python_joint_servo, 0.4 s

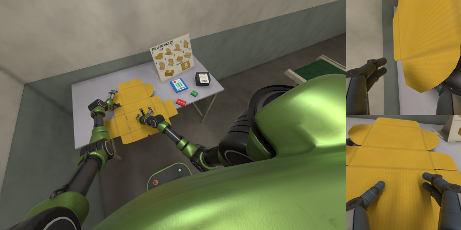R joints -23 0 92 30 -38 71, 617 -17 37, 83 -6 -55, 3 -99 15, 79, tips 0 -49 145, 12 48 147, -12 48 147. L joints 2 36 47 20 -56 -39, 832 141 74, 82 -48 -30, -26 16 -95, 70, tips 0 44 145, 12 -43 147, -12 -43 147. Torso joints 612. Base. Camera 95 -27 820, 45 -21 -87, -42 -91 0
right.servo_j([-0.397, -0.004, 1.605, 0.516, -0.666, 1.239])
right.gripper.move(0.079)
right.move_thumb(0.000, -0.049, 0.145)
right.move_index(0.012, 0.048, 0.147)
right.move_middle(-0.012, 0.048, 0.147)
left.servo_j([0.029, 0.624, 0.823, 0.346, -0.980, -0.689])
left.gripper.move(0.070)
left.move_thumb(0.000, 0.044, 0.145)
left.move_index(0.012, -0.043, 0.147)
left.move_middle(-0.012, -0.043, 0.147)
torso.move(0.612)
base.move(0.000, 0.000, 0.000)

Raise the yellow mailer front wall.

right.servo_j([-0.391, 0.007, 1.498, 0.612, -0.557, 1.164])
right.gripper.move(0.080)
left.servo_j([0.049, 0.610, 0.854, 0.384, -0.978, -0.845])
left.gripper.move(0.063)
left.move_thumb(0.000, 0.039, 0.146)
left.move_index(0.012, -0.039, 0.147)
left.move_middle(-0.012, -0.039, 0.147)
